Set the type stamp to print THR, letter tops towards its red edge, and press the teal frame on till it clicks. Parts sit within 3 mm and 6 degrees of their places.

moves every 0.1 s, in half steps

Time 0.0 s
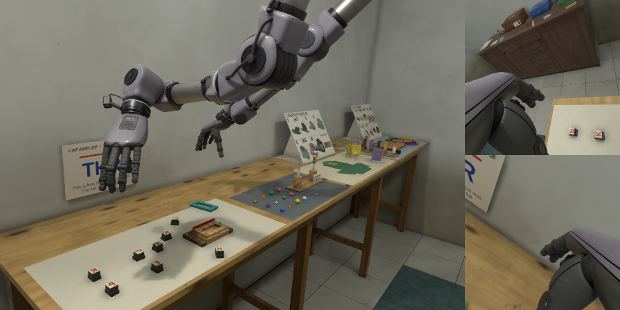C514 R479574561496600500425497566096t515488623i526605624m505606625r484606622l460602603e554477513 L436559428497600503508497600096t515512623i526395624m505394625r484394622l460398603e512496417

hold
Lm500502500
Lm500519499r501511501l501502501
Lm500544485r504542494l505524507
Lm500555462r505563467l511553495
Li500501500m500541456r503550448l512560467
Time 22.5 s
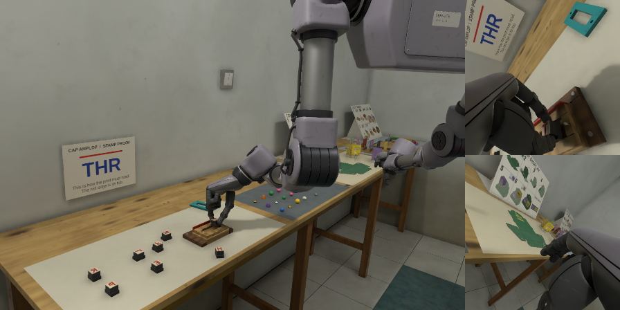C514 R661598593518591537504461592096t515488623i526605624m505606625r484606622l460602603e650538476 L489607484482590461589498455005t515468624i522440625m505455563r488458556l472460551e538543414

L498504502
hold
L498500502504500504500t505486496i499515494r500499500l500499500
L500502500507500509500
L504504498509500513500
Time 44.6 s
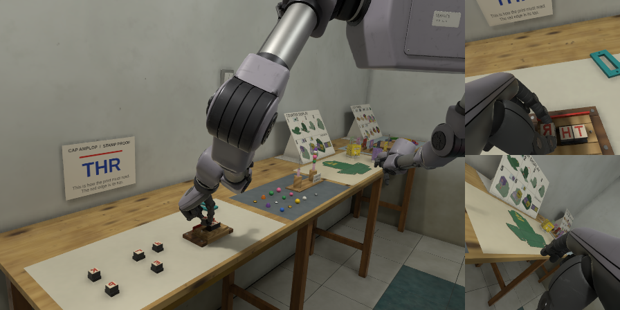C514 R661598593518591537504461592096t515488623i526605624m505606625r484606622l460602603e650538476 L481603475531591526589481459006t516470624i521442626m505455563r488457556l472460551e500517380

L500512502498496500500
L502520504498494502500
L504518504
L502512502
L502506504500498500500t502485496
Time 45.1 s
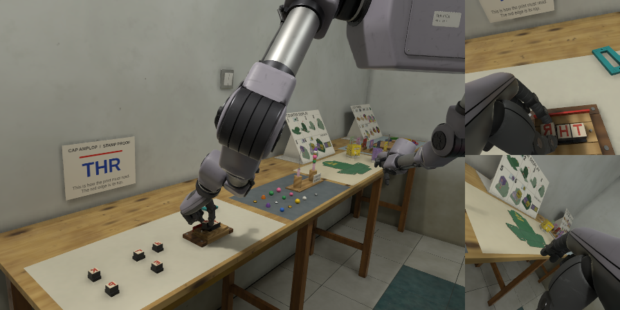C514 R661597593518591537504461592096t515488623i526605624m505606625r484606622l460602603e650538476 L481607476530592526590481462006t516470624i521442626m505455563r488457556l472460551e504520382

L504502506
L506504504
L502508502
L500508502
L498504504
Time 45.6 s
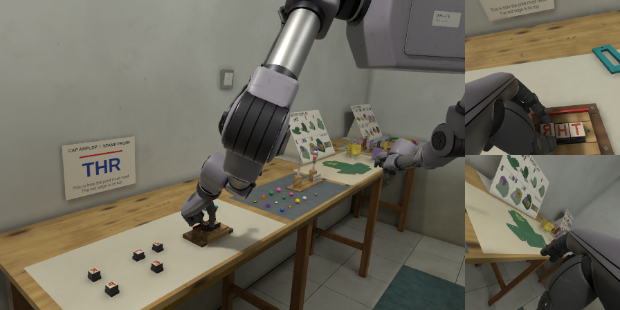C514 R661598593518591537504461592096t515488623i526605624m505606625r484606622l460602603e650538476 L482608476530592526591481462006t515470624i521442626m505455563r488457556l472460551e506522383

L498500504504500504500
L498500500507500509500
L500504496511500513500
L502506494511500515500
L504506494509500513500
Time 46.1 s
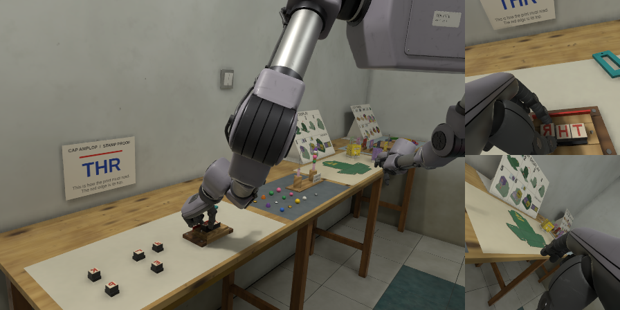C514 R661598593518591537504461592096t515488623i526605624m505606625r484606622l460602603e650538476 L481609476522592532592491461006t515470624i521442625m505455563r488457556l472460551e509523382

L504506496507500509500
L502506498
L502506498502500500500
hold
hold
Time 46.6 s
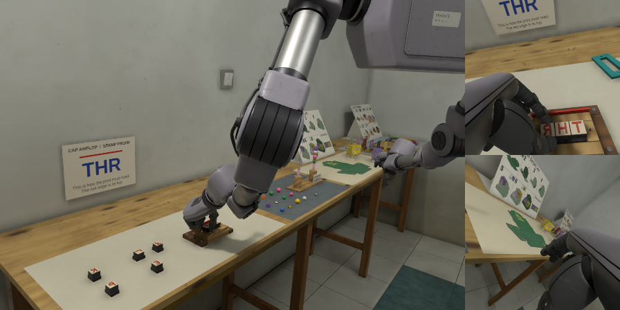C514 R661598593518591537504461592096t515488623i526605624m505606625r484606622l460602603e650538476 L482610476519592535592496461006t515470624i521442625m505455563r488457556l472460551e511523381

hold
Lt501492498i499507498
Lt500501500i500501500
Li500499500
hold
Lt500501500i500500499
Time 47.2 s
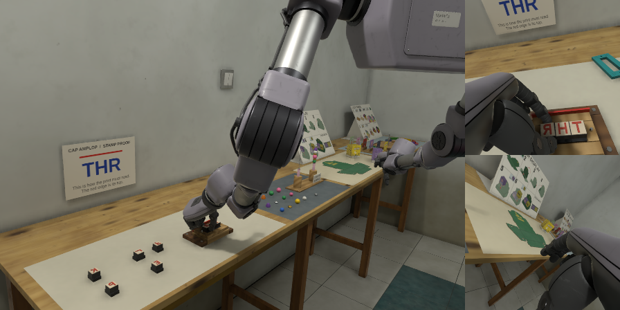C514 R661598593518591537504461592096t515488623i526605624m505606625r484606622l460602603e650538476 L482610476519592535592496461008t515471624i522439626m505455563r488457556l472460551e511523381

Lt500502500i500500499
Lt500506500i501496499m500500501
Lt500506500i501494500m500501505r500502504l500501504
Lt499506500m500500506r500503507
Lm500500506l500501504
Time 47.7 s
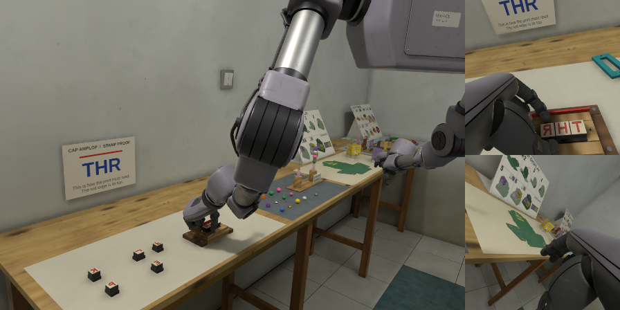C514 R661598593518591537504461592096t515488623i526605624m505606625r484606622l460602603e650538476 L482610476519592535592496461016t516476624i522434625m505456568r489459561l472461554e511523381

Lm500500506r500501505l500501504
Lt499499500i500501500m500501505r500500504l500502505
Lt500494499i500505499m500501502r500500502l500501503
L500498500t500492499i499506499m500500497r500499498l500500499
Lt500492499i499506499m500500497r500500497
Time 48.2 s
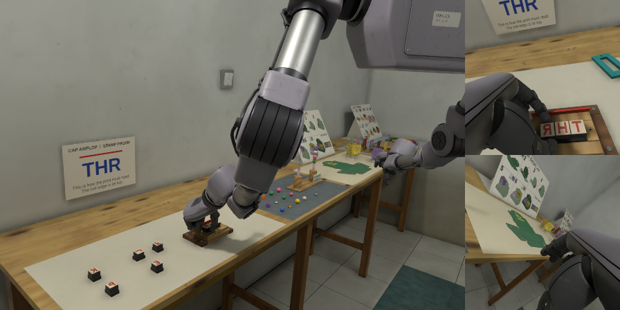C514 R661598593518591537504461592096t515488623i526605624m505606625r484606622l460602603e650538476 L482610476519592535592496461010t515472623i522438625m505457572r489460565l473462558e511523381

L500498500t501493499i500505499m500500497r500500497l500500498
Lt500499500i500500499m500500497r500500497l500500498
Li500499500m500500497l500500498
Lt500501500m500500499
Lr500500501
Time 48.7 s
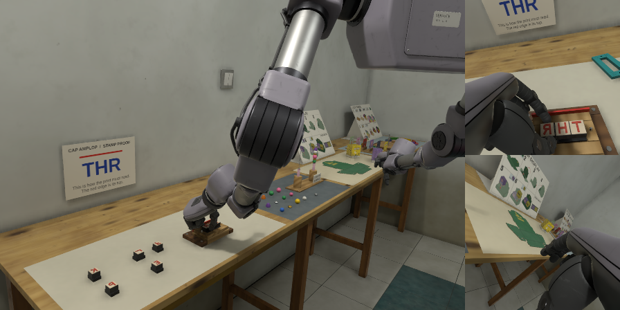C514 R661598593518591537504461592096t515488623i526605624m505606625r484606622l460602603e650538476 L482610476519592535592496461008t515470623i522438625m505456568r489459560l473462555e511523381

L500498500t500499500i500501500m500500501l500500501
L500496500t500499500m500500501
Lt500501500i500499500
hold
Lt500502500i500498500
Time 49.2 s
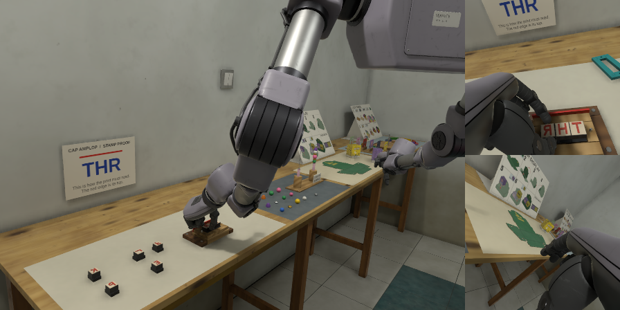C514 R661598593518591537504461592096t515488623i526605624m505606625r484606622l460602603e650538476 L482609476519592535592496461009t515471624i522438625m505456569r489459561l473462556e511523381

Lt500502500i500497500m500500502r500500502l500500502
L500490500t500504501i500495501m500500504r500501503l500500503
L500470500t500507501i501492501m500500504r500501503
L497456516t500510501i501490501m500500503r500500502
L489452543502502500500t500511500i501489500r500500502
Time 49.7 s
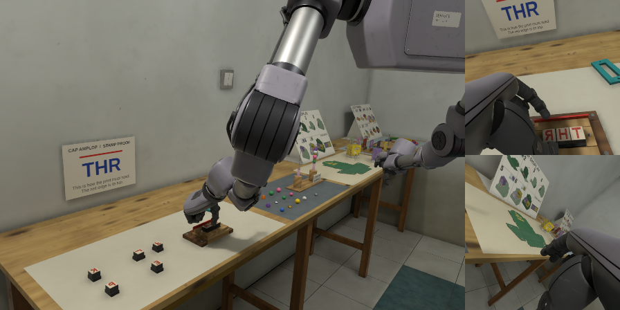C514 R661598593518591537504461592096t515488623i526605624m505606625r484606622l460602603e650538477 L482604477519592535592496461021t515479625i523429626m505457573r489460565l473462559e509521380

L482464573t500512500i501488500m500500501l500501501
L477488590502502500500t500512500i501488500
L476504598502502500500t500512500i501489500
L476510602502502500500t500511500i501489500
L476508600502502500500t500511500i501489500
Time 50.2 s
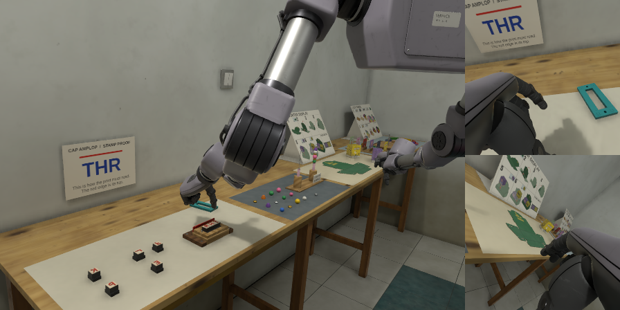C514 R661597593518591537504461592096t515488623i526605624m505606625r484606622l460602603e650538476 L476601500520591537591496459048t515497625i524410626m505457574r489460566l473463560e506530396

L476508602502502500500t500511500i501489500
L478512599502502500500t500511499i501490499
L485520589t501508498i501493498
L494526572
L502528546
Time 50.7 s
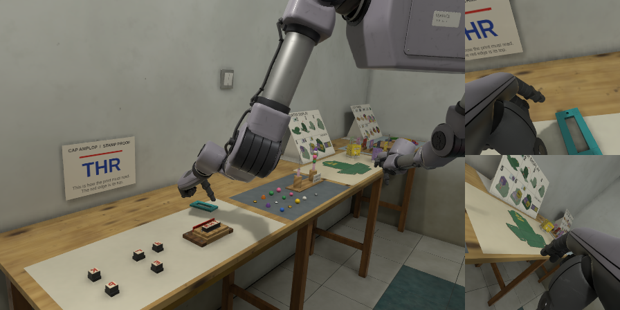C514 R661597593518591537504461592096t515488623i526605624m505606625r484606622l460602603e650538476 L472605524521590537590496457069t515511623i526398626m505457574r489460566l473463560e510540420

L505520518t500501500
L502510504500502500500
hold
hold
hold
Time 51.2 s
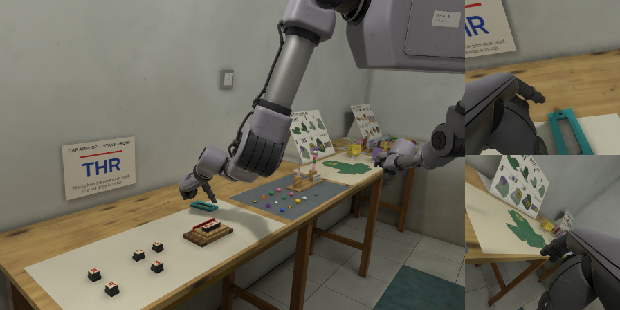C514 R661598593518591537504461592096t515488623i526605624m505606625r484606622l460602603e650538476 L472608527522590537590496457070t515513623i525399626m505457574r489460566l473463560e511541424

L504512506
L507524515
L512530521
L512532521
L511530519
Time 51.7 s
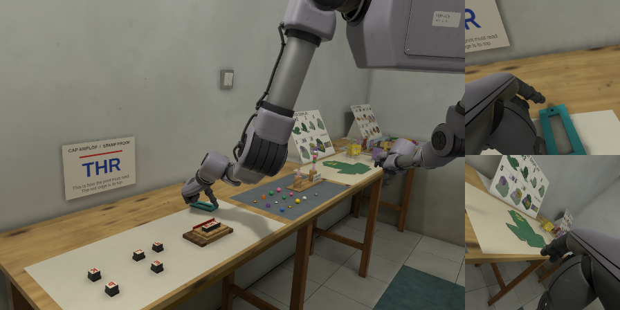C514 R661597593518591537504461592096t515488623i526605624m505606625r484606622l460602603e650538476 L474613530522590537590496457070t515512623i525399626m505457574r489460566l473463560e515542430

L507526517
L505518512
L504510506
L502504502
hold
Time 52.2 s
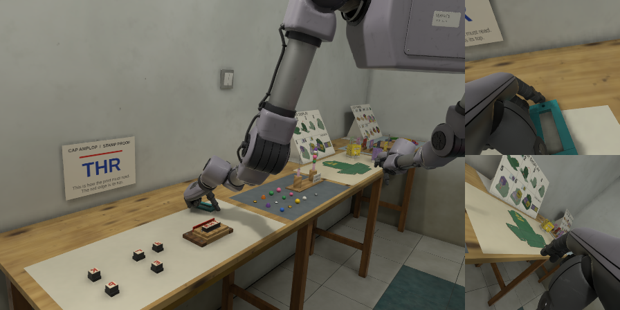C514 R661598593518591537504461592096t515488623i526605624m505606625r484606622l460602603e650538476 L475617533521590537590497457070t515512623i525399626m505457574r489460566l473463560e517542434

Li501495498
Li501494498
Lt500498500i500498499
Lt500495501i500504500
Lt499492501i499509500
Lt499491501i499509500
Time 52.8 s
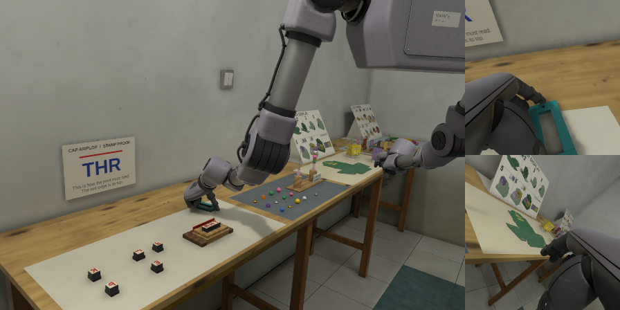C514 R661597593518591537504461592096t515488623i526605624m505606625r484606622l460602603e650538476 L475617533521590538590497457065t516509624i525401626m505457574r489460566l473463560e517542434

Lt499492501
Lt500495501i500500501
Lt500489502i500506502m500500499r500500498l500499499
Lt500484502i499512502m500500497r500500497l500500497
L500502498t500483502i499515502r500500497
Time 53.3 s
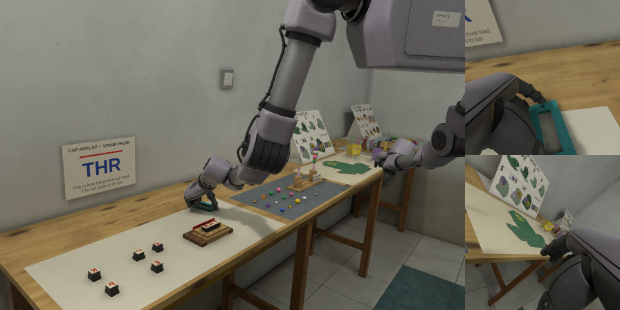C514 R661598593518591537504461592096t515488623i526605624m505606625r484606622l460602603e650538476 L475617533522590538590497457061t515505624i525402626m505457573r489460564l473462558e516542434

L502486498t500483502i499515502m500500497r500500497l500500497
L502466496500498500500m500500497r500500497l500500498
L501440490500492502500t502484502m500500497r500500497l500500498
L502426480498486500500i499516502m500500497r500500497l500500498
L506440468504476498500
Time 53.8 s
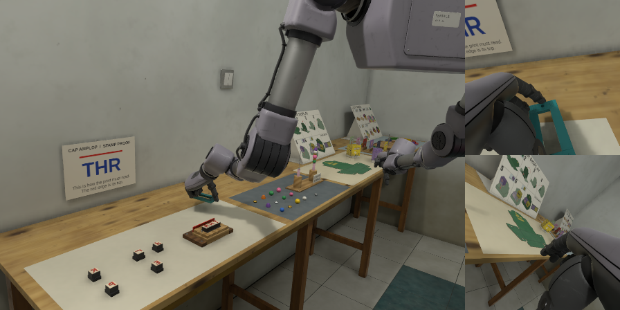C514 R661598593517591537504461592096t515488623i526605624m505606625r484606622l460602603e650538476 L476606531519590538592497462059t514504624i525402626m505456568r489460560l473463555e515542427

L509466461508470495500m500500497r500499497l500499498
L512484453508466495500
L512492449504464496500m500500497l500499498
L512496449502462498500t503485501m500499498r500499499
L514498449498460498500
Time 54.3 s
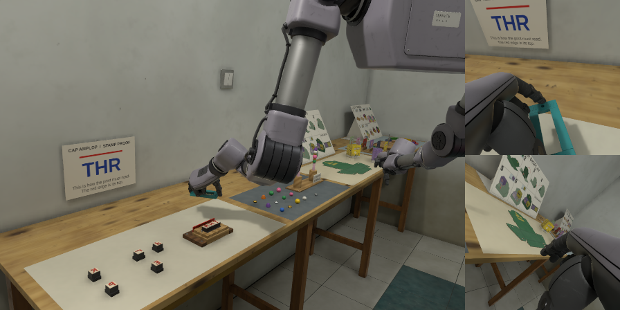C514 R661598593518591537504461592096t515488623i526605624m505606625r484606622l460602603e650538476 L478600519509588547600495491059t514504624i525403626m505456564r488459557l473461552e521542417

L514498451496460498500m500499499r500498499l500499499
L512498453496462498500
L512498451494462498500
L512500451494462496500
L512500453492464495500
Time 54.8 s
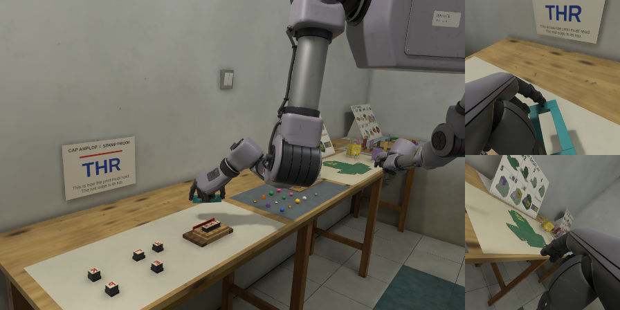C514 R661598593518591537504461592096t515488623i526605624m505606625r484606622l460602603e650538476 L481600505494589545596492527060t515504624i525403626m505455563r488457556l472460551e529542413

L510500451492464495500
L510498451492462495500
L512498451490462493500
L512498455491464491500
L509500457489464489500
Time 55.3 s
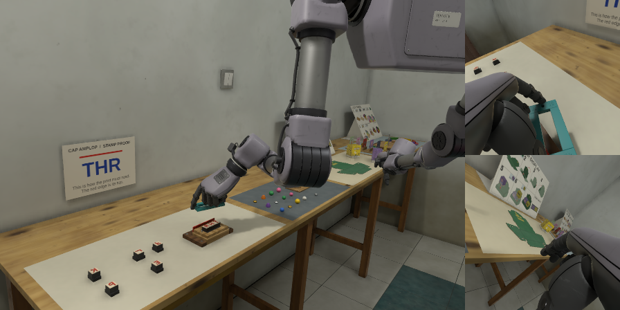C514 R661597593518591537504461592096t515488623i526605624m505606625r484606622l460602603e650538476 L483599492486593535581491558060t515504624i525403626m505455563r488457556l472460551e533543412

L507504456487466487500
L507504462485468485500
L507508464487470483500
L505512466489474485500
L504522474493482491500
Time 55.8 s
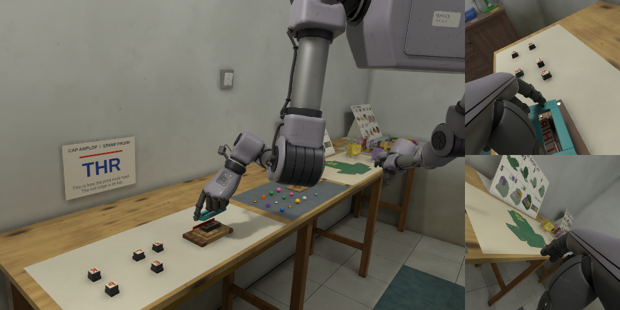C514 R661597593518591537504461592096t515488623i526605624m505606625r484606622l460602603e650538476 L485601481490597521560489579060t515504624i525403626m505455563r488457556l472460551e530543414

L501526486496490496500
L502518496
L500506498
L500500500500500500500
hold
hold
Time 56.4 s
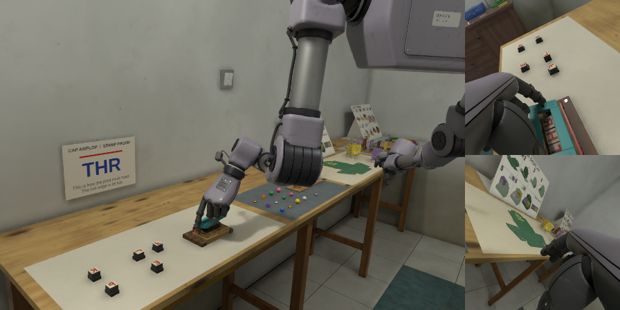C514 R661598593518591537504461592096t515488623i526605624m505606625r484606622l460602603e650538476 L486605479491598519556489582060t515504624i525403626m505455563r488457556l472460551e529543414

hold
L500504502
L500508504
L500510504
L500508502
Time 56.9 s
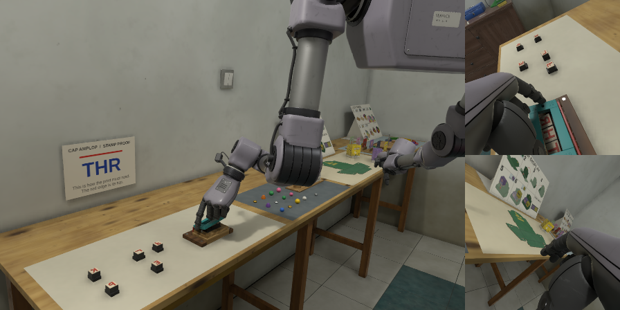C514 R661597593518591537504461592096t515488623i526605624m505606625r484606622l460602603e650538476 L486606480491598519556489582060t515504624i525403626m505455563r488457556l472460551e529543415

L502506502
L502502502498500500500
L504500504496500502500
L506502504494500506500
L506504504491500507500
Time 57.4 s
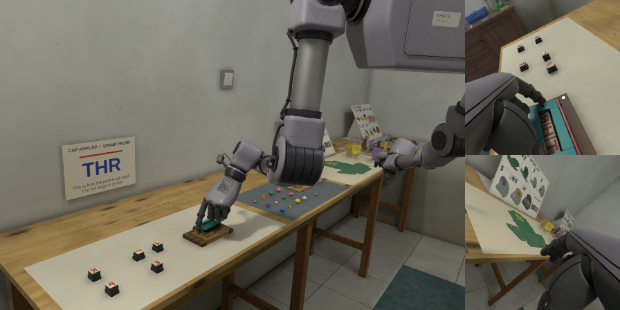C514 R661598593518591537504461592096t515488623i526605624m505606625r484606622l460602603e650538476 L486607481488598516556493582060t515504624i525403626m505455563r488457556l472460551e531543418

L506504504489500509500
L504502500493500508500
L504502498499500508500
L504504494505500508500
L506504494509500513500
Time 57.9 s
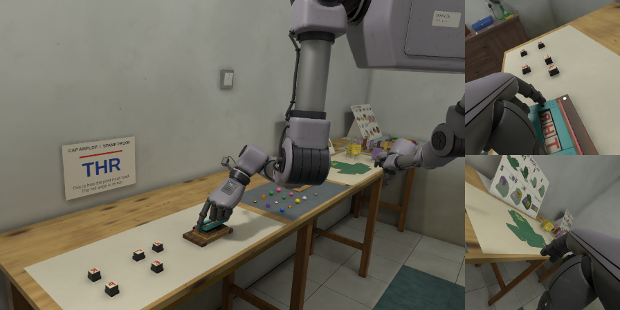C514 R661598593518591537504461592096t515488623i526605624m505606625r484606622l460602603e650538476 L487608480481597515557499582060t515504624i525402626m505455563r488457556l472460551e535544420

L506504494513500517500
L506506494517500519500
L504506494517500517500
L502508496511500513500
L500508498507500509500
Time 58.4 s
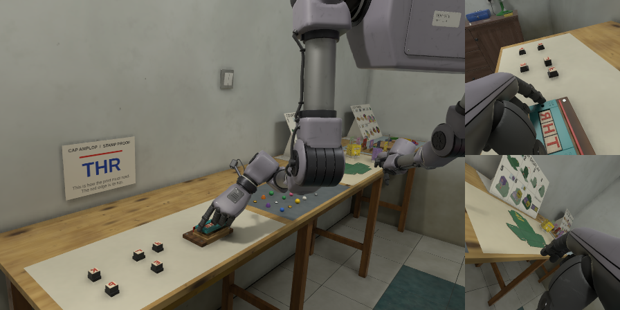C514 R661598593518591537504461592096t515488623i526605624m505606625r484606622l460602603e650538476 L487609480467591526557497582060t515504624i525402626m505455563r488457556l472460551e541543414

L498506500
L498506500t501485502l500499500
L498506502
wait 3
Lt501489501i499512501
Lt500496501i500504501
Lt500501500i500499500
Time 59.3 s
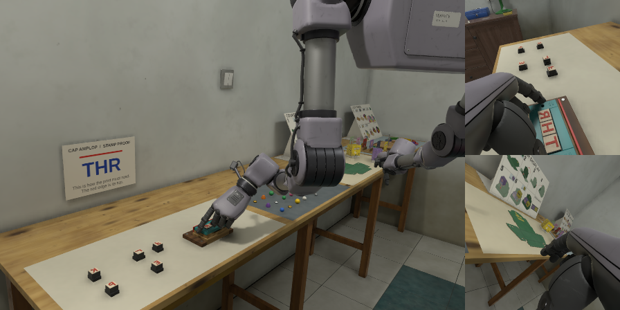C514 R661598593518591537504461592096t515488623i526605624m505606625r484606622l460602603e650538476 L487610480466590527557497582061t515505624i525402626m505455563r488457556l472460551e540543414

hold
Lt500501500
Li500499500
Lt500503500i500498500
Li500498500
Lt500503500m500501502r500501502l500501502
Lm500501506r500501505l501502505
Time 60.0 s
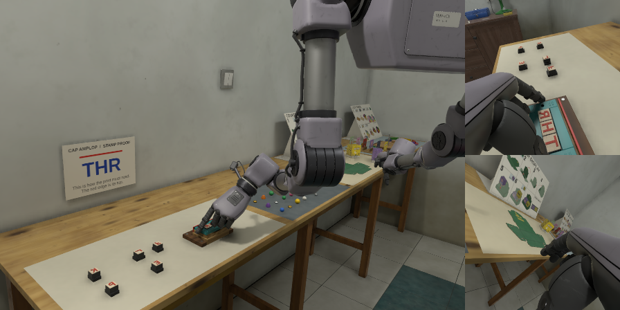C514 R661598593518591537504461592096t515488623i526605624m505606625r484606622l460602603e650538476 L487611480466590526557497582067t515509624i525399626m505455563r488457556l472460551e540543415

Lm500502507r500501505l501502506
L500496496m500500506r500501505
L500492494m500500503r500501503
L500488496m500500502r500501503
L500486498m500500502r500501503l500500501
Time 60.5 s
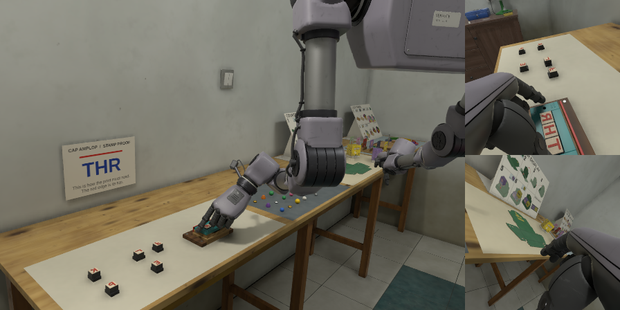C514 R661598593518591537504461592096t515488623i526605624m505606625r484606622l460602603e650538476 L487609479466590526557497582067t515510623i525399626m505457571r489459563l473462557e540543414

L500490500i500498499m500500502l500501502
Lm500500502
Lr500500501
hold
Lt500497501i500497499
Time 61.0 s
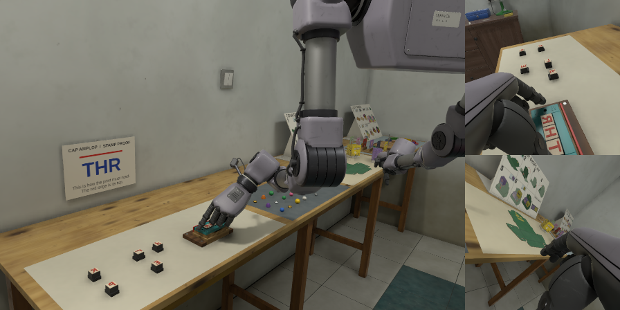C514 R661598593518591537504461592096t515488623i526605624m505606625r484606622l460602603e650538476 L487608479466590526557497582066t515510624i525401627m505457574r489460566l473463559e541543413

Lt500494501i500500499
Lt500491500i500504499
Lt500490500i499506499
Lt500491500
Lt500497500i500501499
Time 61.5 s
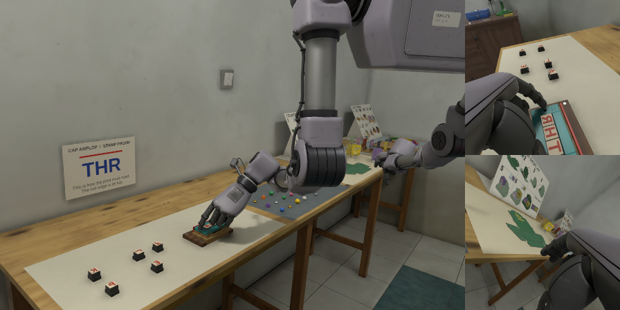C514 R661598593518591537504461592096t515488623i526605624m505606625r484606622l460602603e650538476 L487608479466590526557497582049t515496625i525408626m505457574r489460566l473463559e541543413

Lt500497500i500503500
Lt500497500
Lt501484500i499516500m500500498r500500498l500499499
Lt502470497i498528497m500500497r500500497l500500497
Lt502467495i498529495m500500497r500500497
Lt500504500i501489500m500500502r500500502l500500502
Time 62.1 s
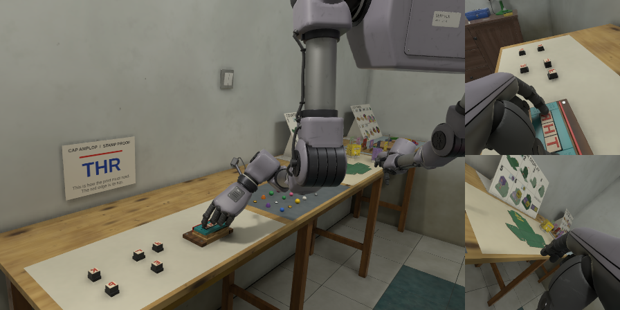C514 R661597593518591538504461592096t515488623i526605624m505606625r484606622l460602603e650538476 L488608480466590527557497582036t514491625i523422626m505457571r489460563l473463557e541543413

Lt501505499i501487499l500500503
Li501485499
Li501493499
Lt501500500i500501500
L500500500t500499501i500504501
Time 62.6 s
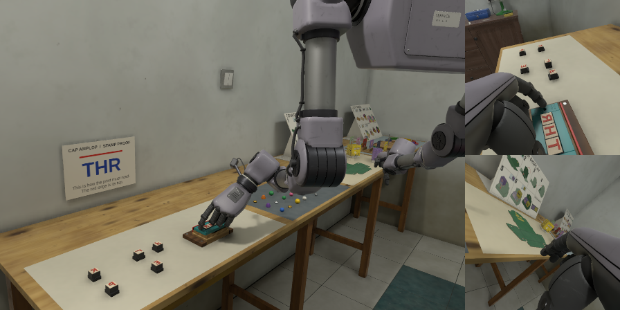C514 R661597593518591537504461592096t515488623i526605624m505606625r484606622l460602603e650538476 L487608479466590526557497582048t515496624i525409625m505457574r489460566l473463560e541543413

L500506500
L500512500t500499500
L500518500500500498500i500502500
L500524500t500493500i499509500m500500499r500500499l500500499
L502528498t500484500i499517499m500500497r500500497l500500497
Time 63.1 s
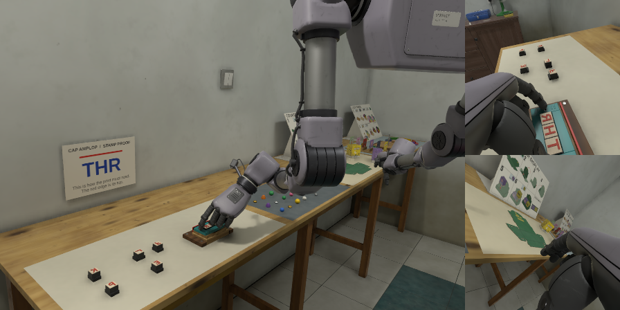C514 R661597593518591537504461592096t515488623i526605624m505606625r484606622l460602603e650538476 L487609479465590526557498582046t515496624i524412625m505457574r489460566l473463559e541543414

L502530500t500485500i499515500
L502532500t500489500i499512500m500500497r500500497l500500497
L502530498t500492500i499509500m500500497r500500497l500500498
L502522498t500494500i500507500m500500497l500500498
L502512498t500495501i500506501m500500497r500500497l500499498
